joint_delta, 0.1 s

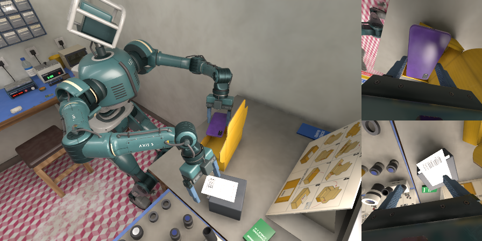R joints 96 36 -96 70 83 -77 47, 634 -261 137, 30 -7 -95, 21 98 0, 105. L joints 74 22 -63 76 80 -92 -34, 550 67 116, 3 -29 -96, 99 11 -1, 74. Torso joints 306. Base. Camera 792 -579 729, -43 63 -65, 87 47 -12

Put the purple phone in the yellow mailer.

L515412487376494515397497 B500500500
